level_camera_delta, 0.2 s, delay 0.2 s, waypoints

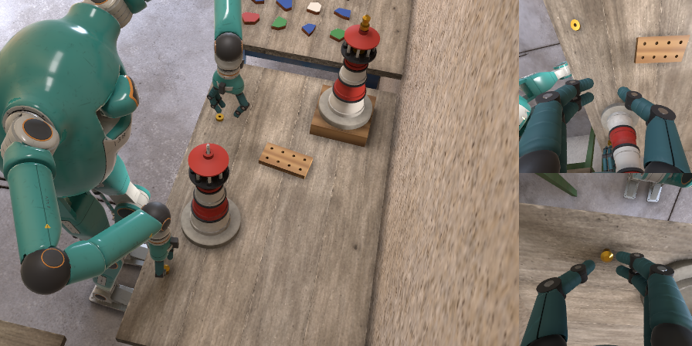R -186 1449 726, 1 100 0, 6 0 100, 30, tips 0 -24 145, 12 23 146, -12 23 147. L -29 1298 1136, 0 100 -1, 89 -1 -46, 34, tips 0 26 146, 12 -25 147, -12 -25 147. Base. Camera 1504, 4 82 58, 100 -4 0

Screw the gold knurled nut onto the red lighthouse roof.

R499506500500500500499t500500500i500500500m500500500 L492578577501487500501i500500500 B501500500
